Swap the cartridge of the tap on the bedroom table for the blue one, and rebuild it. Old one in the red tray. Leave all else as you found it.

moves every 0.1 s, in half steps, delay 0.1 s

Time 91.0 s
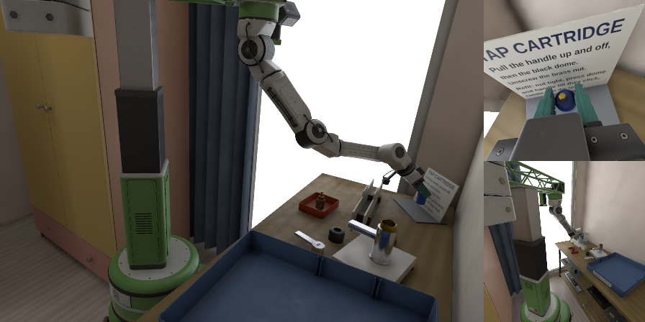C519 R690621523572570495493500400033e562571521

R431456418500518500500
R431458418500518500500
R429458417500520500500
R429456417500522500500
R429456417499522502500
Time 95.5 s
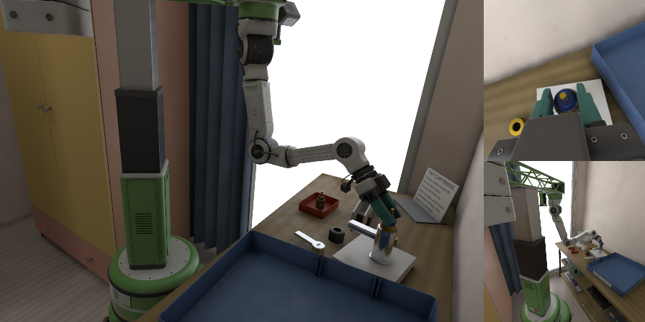C519 R611604432550570448428500431048e525585521

hold
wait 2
R489486509500500500519
R482474521499498502500
R475466545498488512500
R480466567498476524500
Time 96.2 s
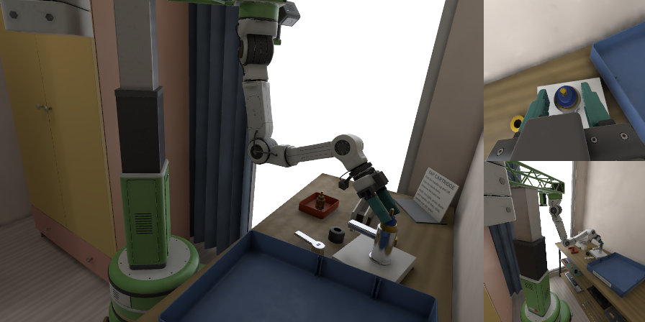C519 R608600435549570449429498430060e524586524

R496482586496458539500
R515506594496444549500
R529524587497434553500e515490470
R535534574497430553500e519484453
R539542553500428550500
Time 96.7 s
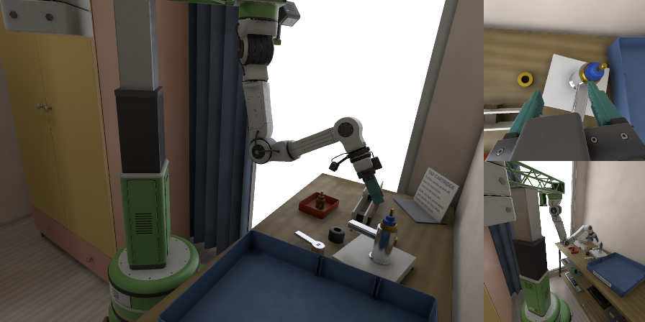C519 R610600457539586466472476407072e526584520

R545548540503426547500
R548552527505424544500
R550556521508422541500
R554560520509422536500
R555562518511426533500
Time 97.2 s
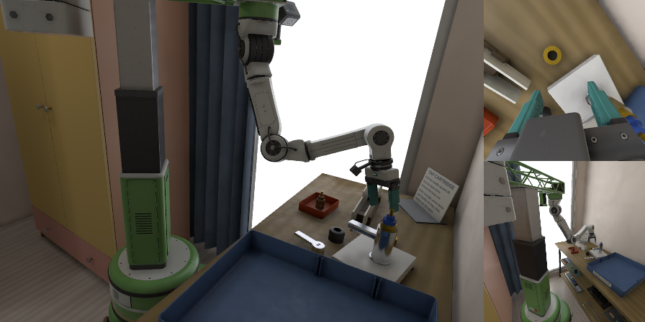C519 R623614466516598489548483414072e539574503

R551568517512438526500
R542570512510454519500
R525560508505474510500
R510542503
R502522501
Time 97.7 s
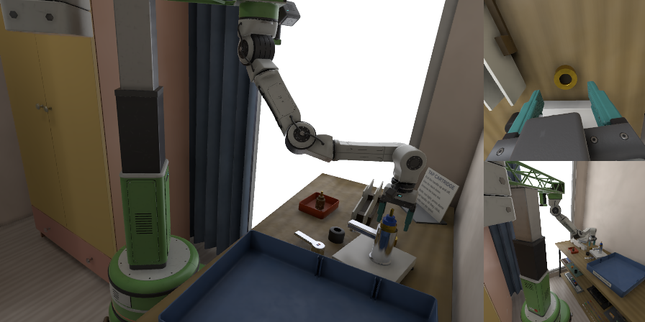C519 R633630469499600500581501441072e553564497

R500508500
hold
hold
hold
R500514500
R500530500
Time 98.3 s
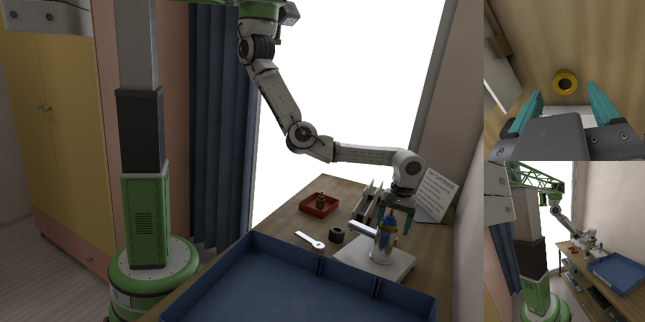C519 R633633469500600500581500441072e553565498

R502542501
R502544501500500500462
R500540500e510494501
R500532500
R500518497
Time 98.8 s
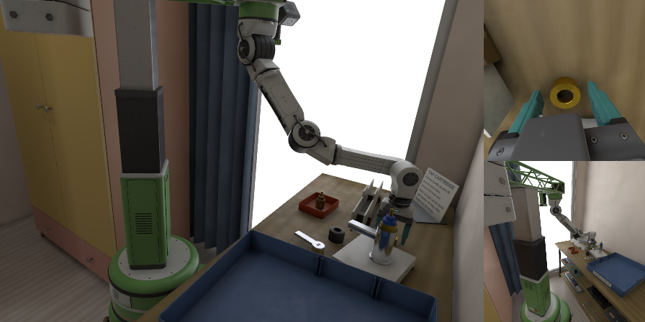C519 R633643469499600500581500441072e556564499

hold
hold
R500498500500500500460
R500498500500500500460
R500498500500500500490
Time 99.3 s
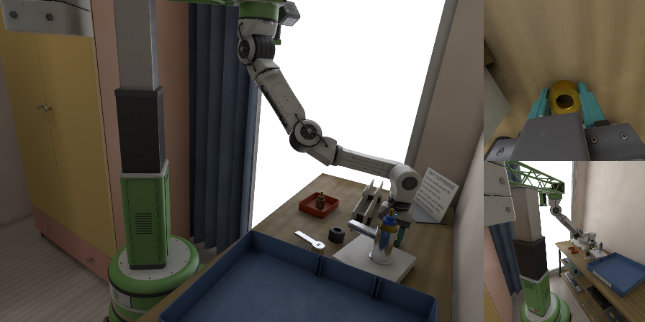C519 R633645469500600500581500441045e557563499

R500498500500500500490
R500500500500500500490
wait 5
R500482500
R498462499500498497500
R493438489495486493500
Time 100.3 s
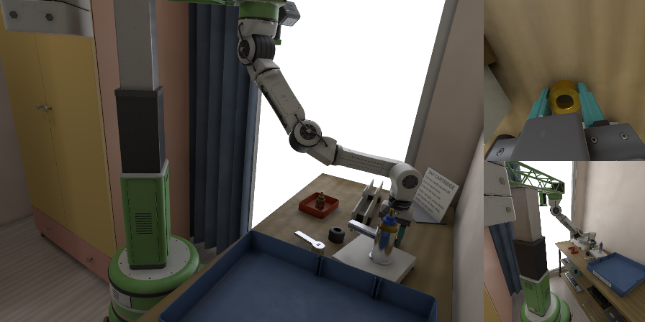C519 R633641468500600500581499441044e555564499

R490420481489472488500
R486408473484456484500
R481404466482446485500
R480402462479438490500e445502469
R480402462478434495500e454490461
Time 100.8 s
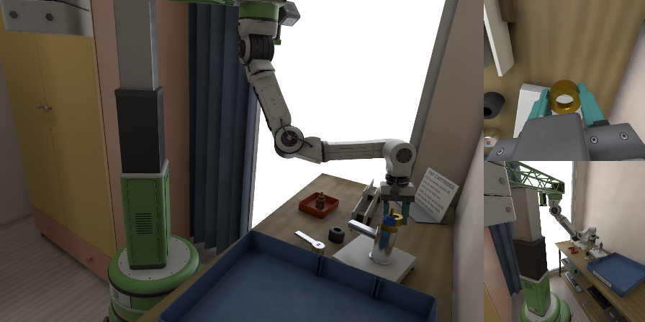C519 R629618461515598488596483479044e540568493

R478402464480430502500e466476453
R476404464482430509500e475464445
R470408461487430515500
R466414456493430520500
R456434444502432523500
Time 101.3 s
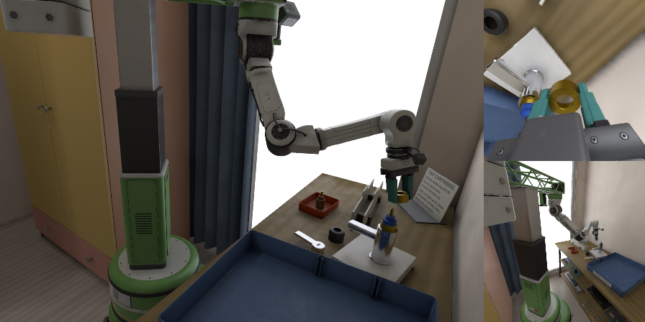C519 R622593451515598485590492543044e533558479

R446460431508438525500
R441486427512448523500e481436448
R448502435513456519500e480436452
R464518456511470512500e486458470
R481526479508484506500e498484490
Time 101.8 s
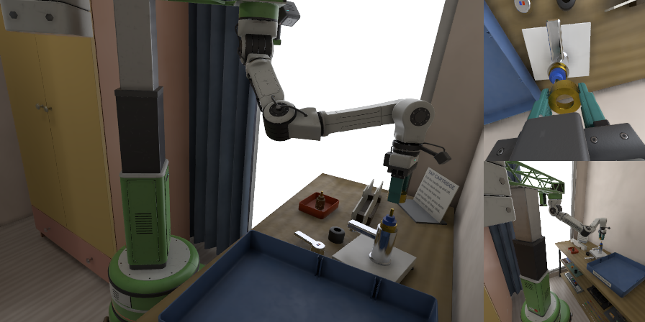C519 R609590434501600499563500578044e529543466

R494520495503492503500
R498506499
hold
hold
R500512500
R500528500
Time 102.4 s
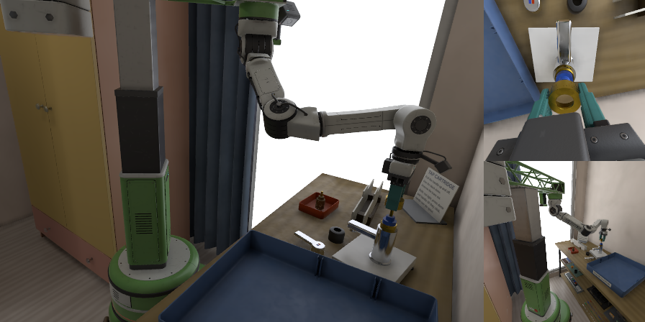C519 R609593434500600500560500580044e530543466

R502542501
R502548501
R500542500
R500532500
R502522501
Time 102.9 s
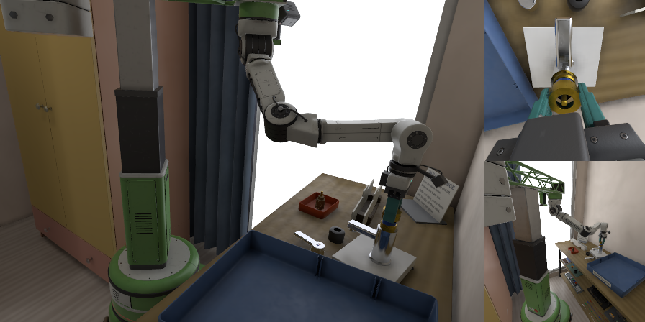C519 R609603434500600500560500580044e530546469

R502516501
R500506503
R497502503
R497502500
R496502499
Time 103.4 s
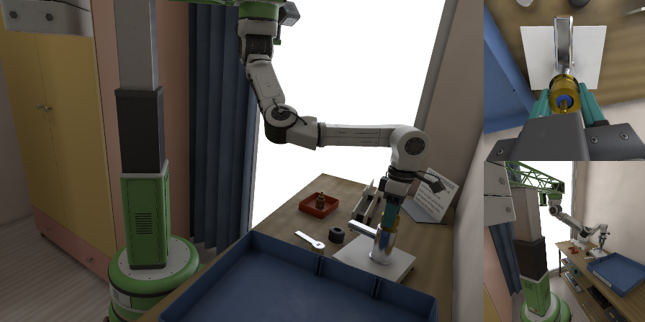C519 R609606434500600500560500580044e530547470

R500500497
R503498497
R501502498
R500504503
R499504502
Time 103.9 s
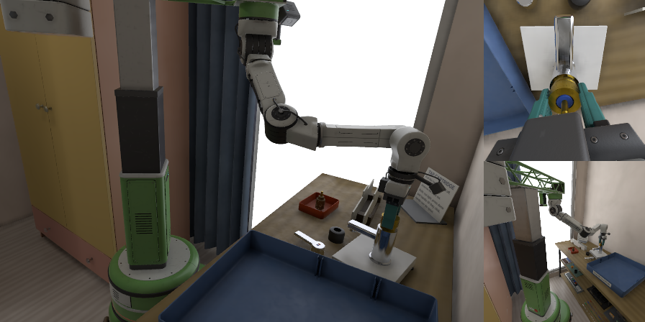C519 R609607434500600500560500580045e531548470

R500500500
hold
hold
R500500500500544500500
R500502500500590500500
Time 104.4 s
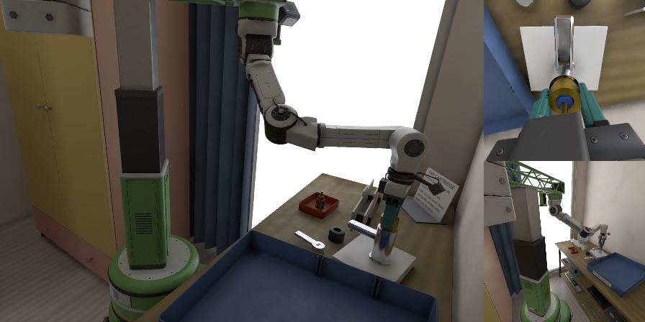C519 R609607434500600500569500572044e531548470

R500502500500610500500
R500502500500610500500e510520519
R500502500500610500500
R500502500500610500500
R500502500500610500500
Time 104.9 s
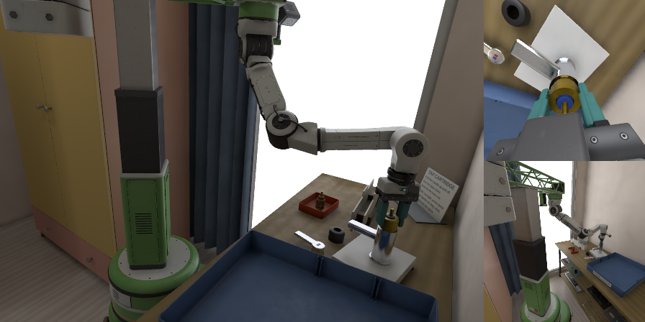C519 R609607434500600500598500482044e534554476

R500502500500610500500
R500502500500612500500e514516520
R500502500500612500500
R500502500500610500500
R500502500500610500500
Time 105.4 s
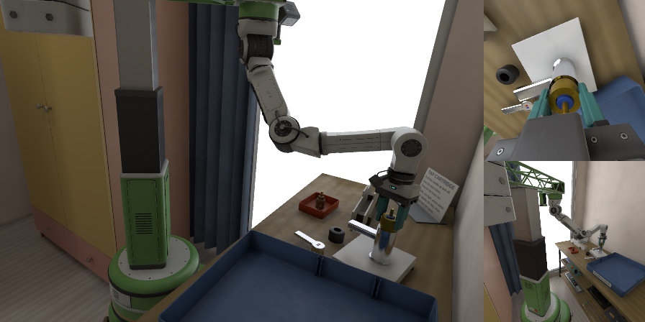C519 R608607434500600500537500407044e539559482

R500502500500612500500
R500502500500612500500e516510519
R500502500500610500500
R500502500500610500500
R500502500500610500500
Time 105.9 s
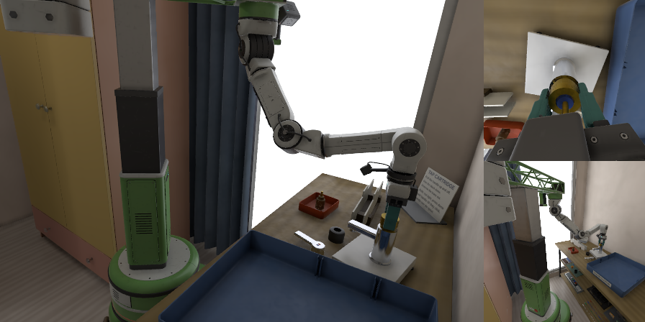C519 R608607434500600500442500419044e543562487

R500502500500610500500
R500502500500610500500e516506516
R500502500500610500500
R500502500500610500500
R500502500500610500500
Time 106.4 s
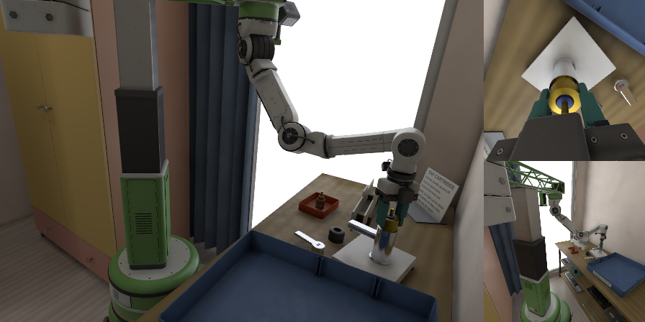C519 R609607434500600500400500506044e548563492

R500502500500610500500e517502514
R500502500500610500500
R500502500500610500500
R500502500501610498500
R500502500501610498500e515500513
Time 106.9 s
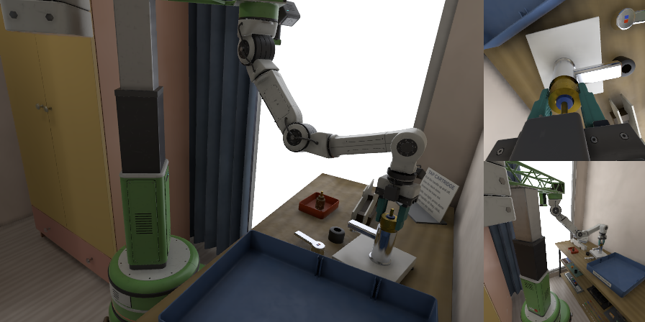C519 R609607434500600500451500587044e553564496

R500502500500610500500
R500502500500610500500
R500502500501606498500
R500502500500580500500
R500500500500552500500
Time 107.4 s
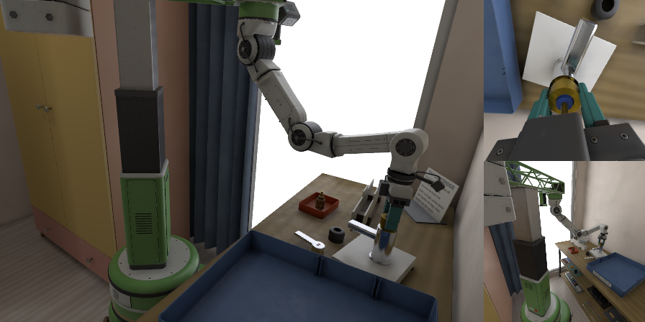C519 R609607434500600500539500592044e558563500

R501500498500538500500
R501500498500534500500e526492516
R501500498498534499500e547486531
R501500498498534499500e561476539
R502500501500524500500e548478530
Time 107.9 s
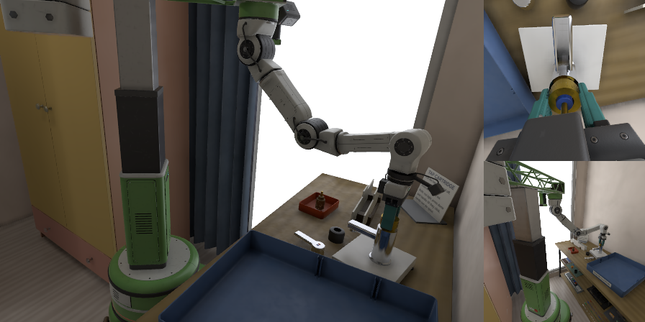C519 R609607434500600500567500574044e567560506

hold
hold
hold
R501500498500500500516
Re507496504
hold
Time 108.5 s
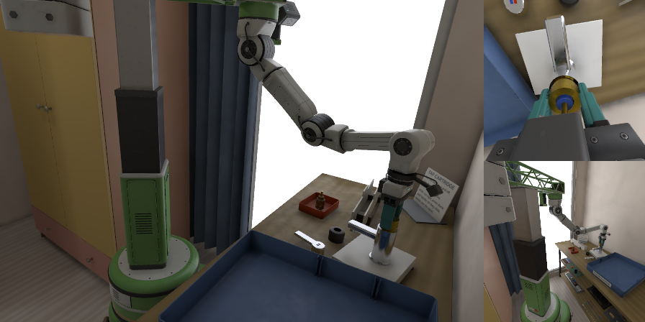C519 R609608434500600500571500571049e570559507

R500498500
hold
R500498500500492500500
R499500502500456500500e505496504
R497500500500416500500
